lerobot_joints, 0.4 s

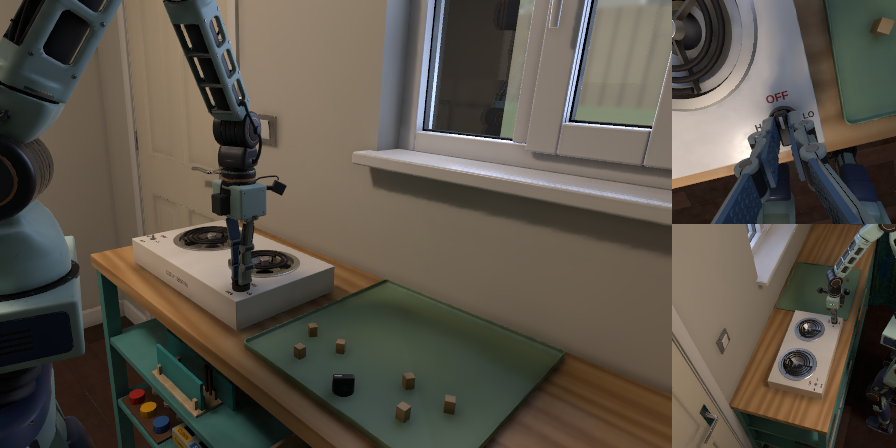R joints 11 24 32 129 -25 32 25, 378 111 108, 0 -1 -100, 28 -96 1, 12. Torso joints 437. Base. Camera 118 -687 470, 49 82 -30, 87 -50 4
{"j1.pos": 10.5, "j2.pos": 24.3, "j3.pos": 32.2, "j4.pos": 129.3, "j5.pos": -25.1, "j6.pos": 32.4, "j7.pos": 24.9, "grip.pos": 8, "t1.pos": 436.7, "forward.pos": 0.0, "left.pos": 0.0, "turn_left.pos": 0.0}

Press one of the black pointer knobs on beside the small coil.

{"j1.pos": 10.8, "j2.pos": 24.0, "j3.pos": 32.5, "j4.pos": 129.0, "j5.pos": -24.6, "j6.pos": 32.9, "j7.pos": 24.4, "grip.pos": 17, "t1.pos": 437.4, "forward.pos": -0.1, "left.pos": 0.0, "turn_left.pos": 0.0}
